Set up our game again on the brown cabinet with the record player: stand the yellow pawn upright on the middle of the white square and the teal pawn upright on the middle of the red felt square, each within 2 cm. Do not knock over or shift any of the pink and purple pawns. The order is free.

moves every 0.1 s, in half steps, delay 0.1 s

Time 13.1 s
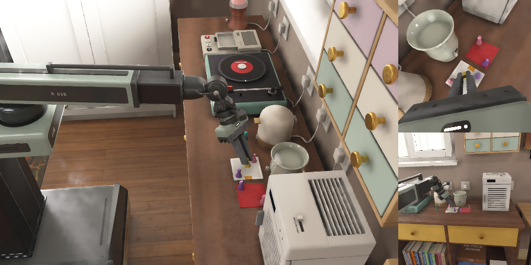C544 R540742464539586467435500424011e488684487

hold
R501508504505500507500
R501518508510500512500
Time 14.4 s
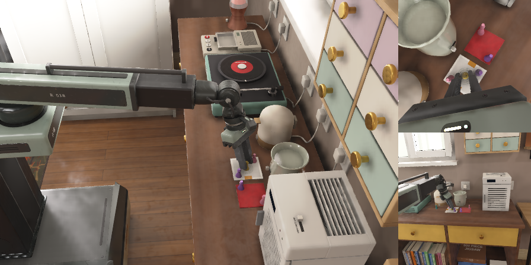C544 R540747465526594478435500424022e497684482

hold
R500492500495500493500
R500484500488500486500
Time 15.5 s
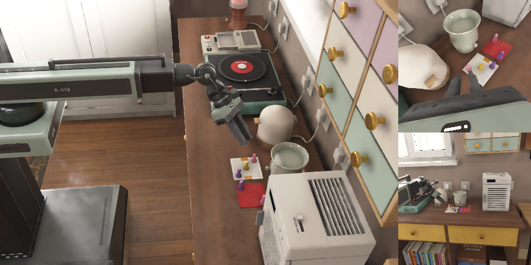C544 R541737485553578467447500415023e481684503

R501508581503482505500
R501514553505488509500
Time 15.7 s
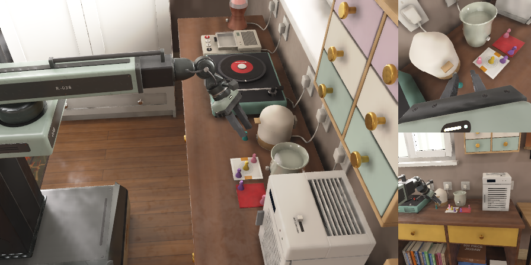C544 R541737496555579471454500411034e480684510

R500512524505494507500
hold
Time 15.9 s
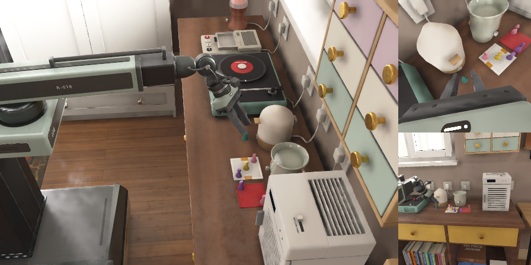C544 R541739501553581474457500410034e481684513

R500500500
hold
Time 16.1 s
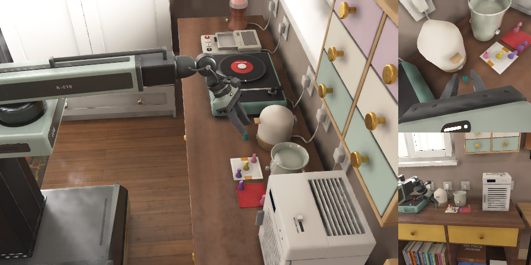C544 R541739501553581475457500410034e481684513

R500502500500500502500
R502512500503500509500
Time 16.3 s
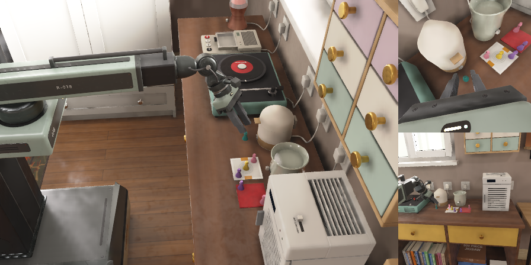C544 R541739501552581475457500410034e481684513

R504522503508500515500
R506530503513500522500
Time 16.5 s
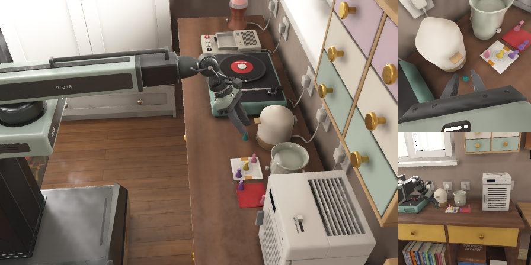C544 R542741501549584476457500410034e483684513

R504532503514500527500
R502528502512500526500
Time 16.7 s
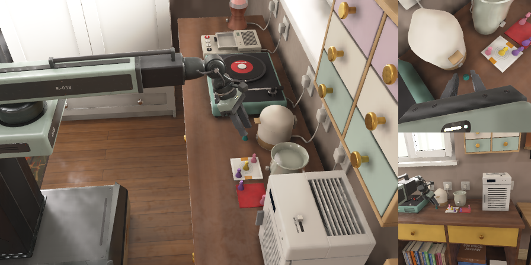C544 R542744501542589480457500410034e488684511

R500522502510500524500
R500516502509500520500
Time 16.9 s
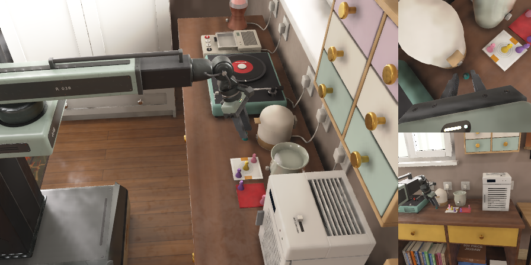C544 R542747501533593484457500410034e494684509

R500510502506500513500
R500504500503500507500
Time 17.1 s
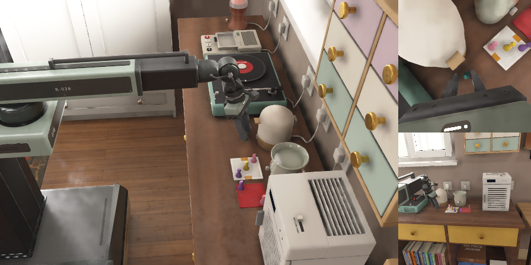C544 R542748502527595487457500410034e498684508

hold
R500500500
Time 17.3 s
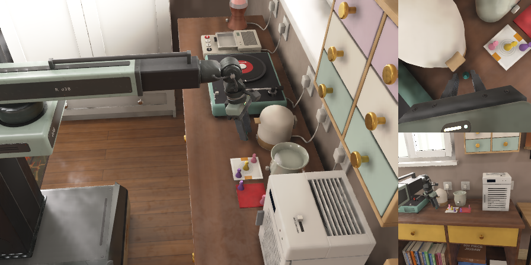C544 R542749502526596488457500410034e500684507

hold
R500500500500500500466
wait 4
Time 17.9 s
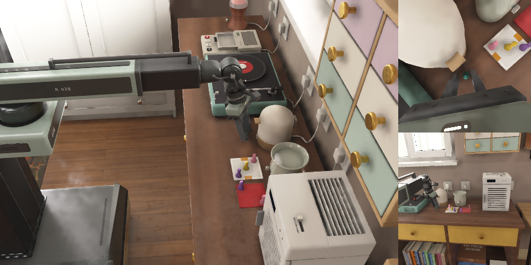C544 R542749502526596488457500410034e500684507

hold
hold
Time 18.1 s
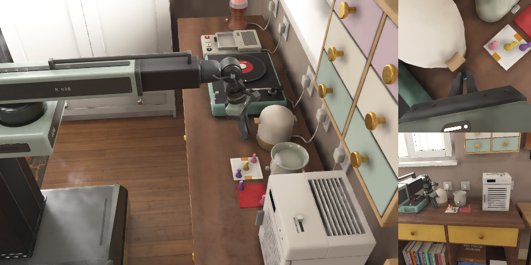C544 R542749502526596488457500410011e500684507

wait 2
R500494500497500493500
R500488500494500485500
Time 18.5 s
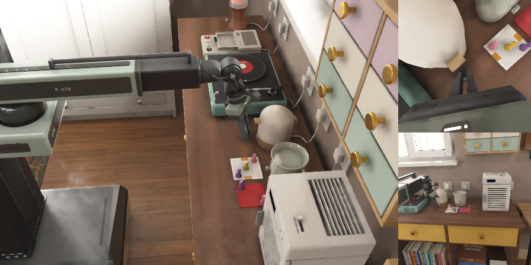C544 R542749502526596488457500410011e500684507

R500478500489500478500
R502470498486500471500
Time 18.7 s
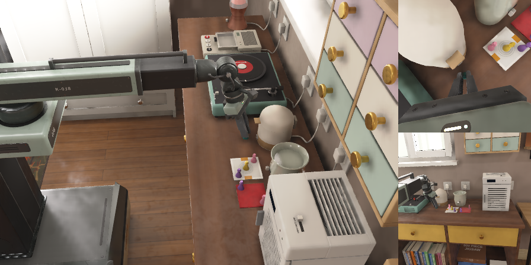C544 R542747502532593485457500410011e497684508

R501462494485500467500
R496458487485500467500
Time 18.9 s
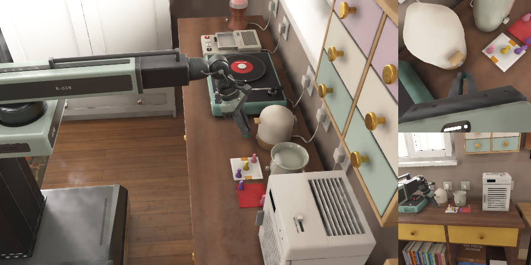C544 R543743501545587479457500410011e487684512

R489456468485500469500
R483458446486500473500
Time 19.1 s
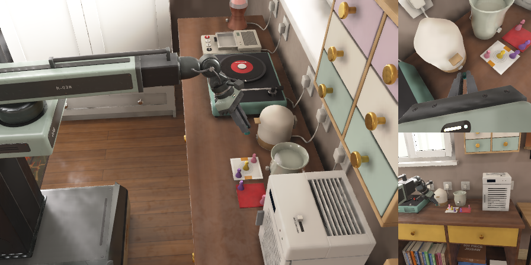C544 R542739500552582476457500410011e484684512

R479472421492500485500
R479488407497500493500
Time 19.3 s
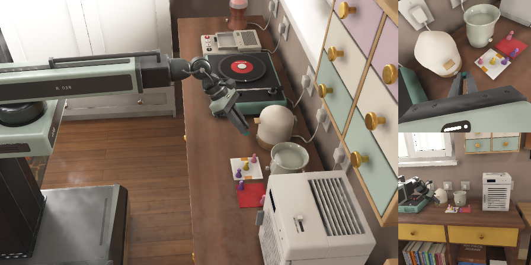C544 R540735493559576472458500409011e477684509

R482496400
R488500401
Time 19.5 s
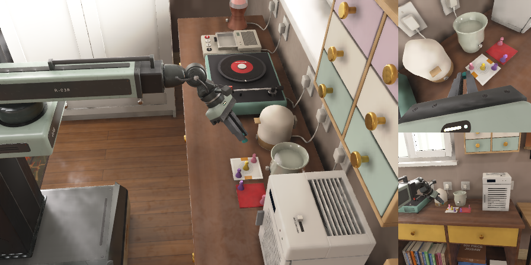C544 R538734482561575472458501409011e472684501

R496500400
R503500399
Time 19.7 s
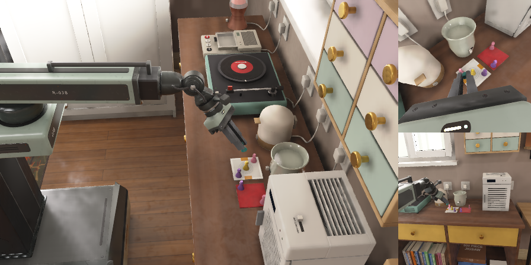C544 R537734471560575472458501409011e471684493

R510498400
R516500401
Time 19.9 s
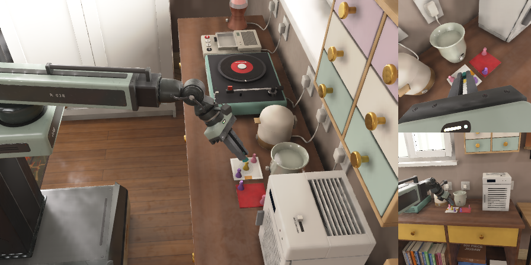C544 R537734460560575472458500409011e471684484

R522508406501500504500
R524516415504500511500
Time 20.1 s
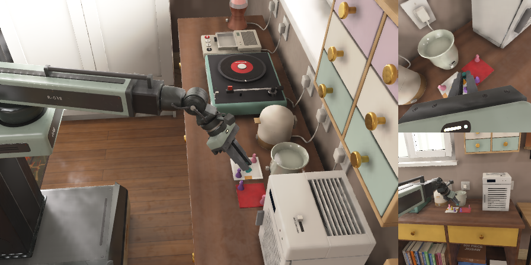C544 R539735450560575472458500409011e473684475

R517528444507500517500
R507534473510500524500
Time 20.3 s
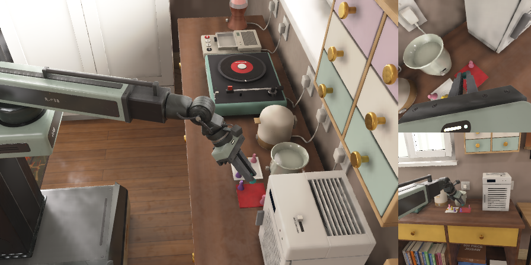C544 R542737441556579474458500409011e478684466

R501528492509502522500
R500520500508502515500
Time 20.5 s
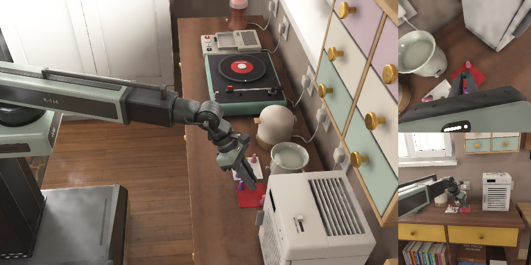C544 R542741439549584477458500409011e484684461

R498510502
hold
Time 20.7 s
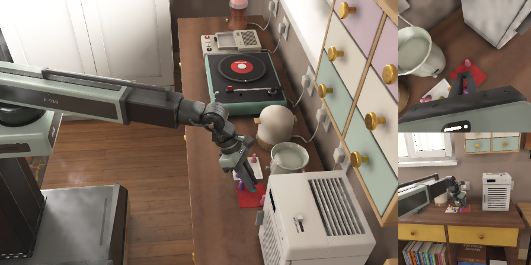C544 R542743439545587479457500410011e488684459

hold
hold
R501508496503498507500
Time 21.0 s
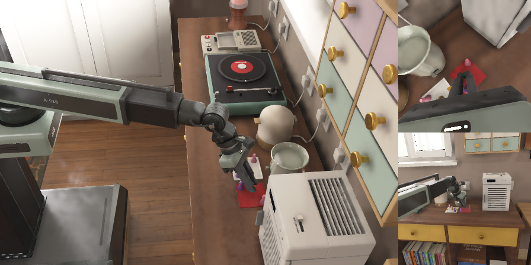C544 R542743439545587479457500410011e488684459

R499516492506498515500
R499522494509500520500
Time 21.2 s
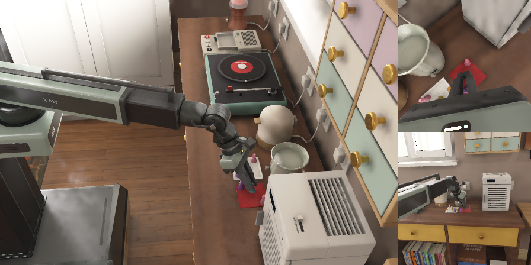C544 R542744439542589480458500409011e489684459

R498520498509500520500
R498514500508500515500
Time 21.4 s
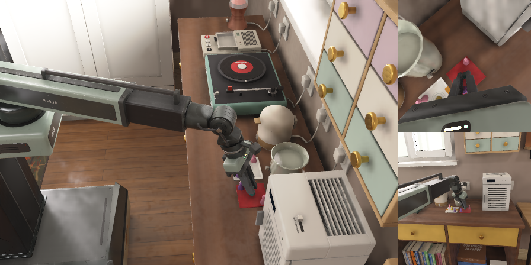C544 R542746438535592483458500409011e493684456

R500510500506500511511
hold
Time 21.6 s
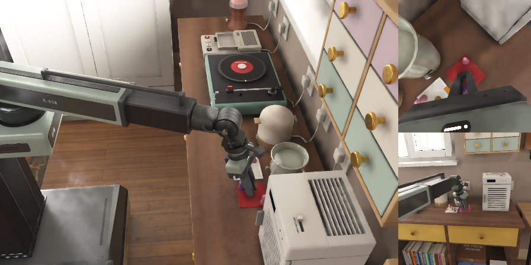C544 R542748438531594486458500409011e496684454

hold
hold
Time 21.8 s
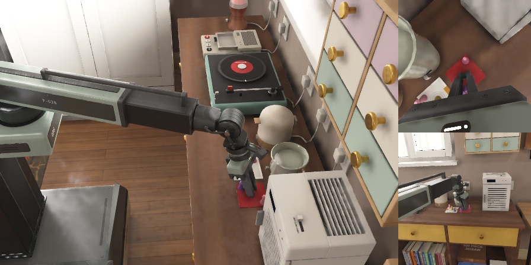C544 R542748438529595487458500409022e498684453

hold
hold
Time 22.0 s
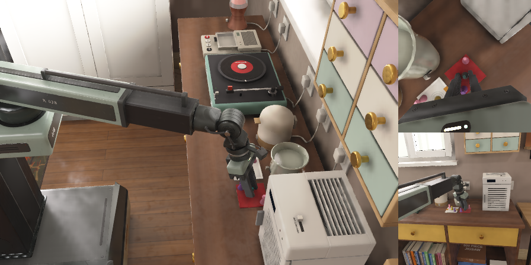C544 R542748438529595487458500409022e498684453

R500494500497500493500
R500486500492500485500
R500476500489500478500
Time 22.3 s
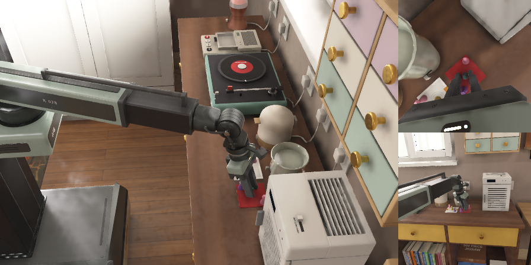C544 R542748438531594486458500409022e497684454

R502468500486500471500
R500460500485500469500
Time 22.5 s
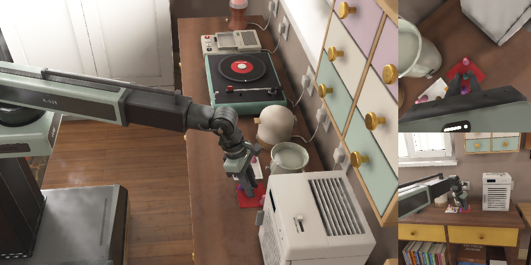C544 R542744438540589481458500409022e489684458

R498456502485500469533
R489452502485500467500
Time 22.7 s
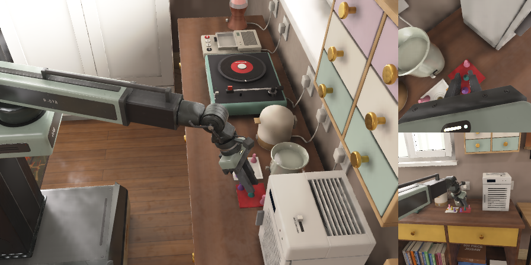C544 R542741438548585478458500409022e485684459

R481448507487500469500
R471456514488500474500
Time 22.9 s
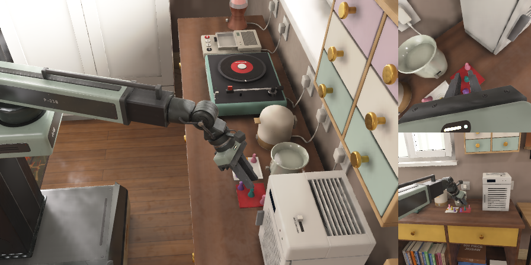C544 R541736438557577473458500409022e478684462

R471466515491500482500
R480482509495500491500
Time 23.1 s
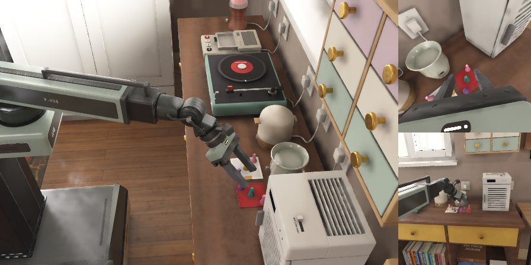C544 R537731440566569469458500409055e467684467

hold
R500498500
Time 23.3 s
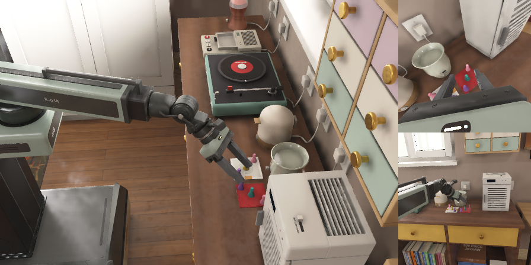C544 R536729441567567469458500409055e466684467

hold
R500498500500500500500
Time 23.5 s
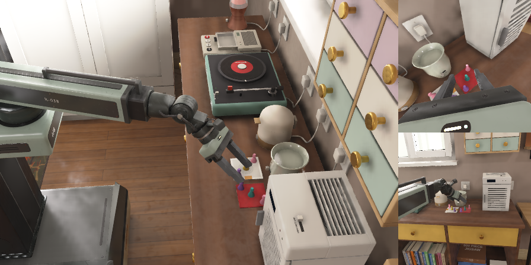C544 R536729441568567469458500409055e466684467

hold
hold
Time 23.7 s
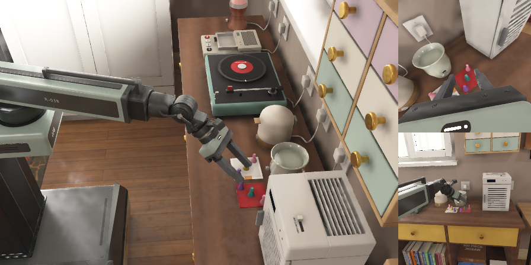C544 R536729441568567469458500409055e466684468

hold
R500500500
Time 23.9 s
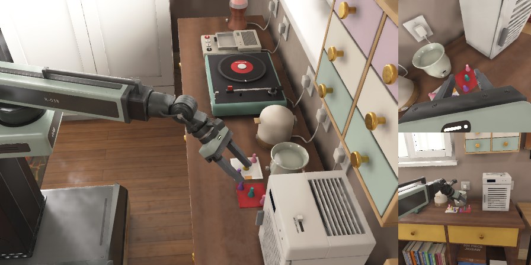C544 R536729441568566469458500409055e466684468

hold
hold
